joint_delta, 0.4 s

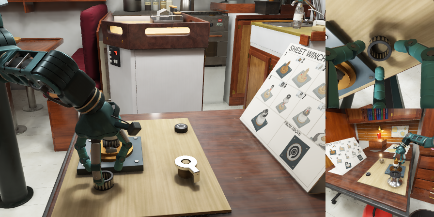R joints 36 18 77 38 -81 108, 462 -197 51, 0 0 -100, -82 -57 0, 56, tips 0 -36 152, 31 18 153, -31 18 153. Torso joints 757. Base. Camera 630 -761 417, -5 93 -36, 100 6 -1

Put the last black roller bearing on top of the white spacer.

R500503459504531476486t500508500i494496500m508496500 B500500500
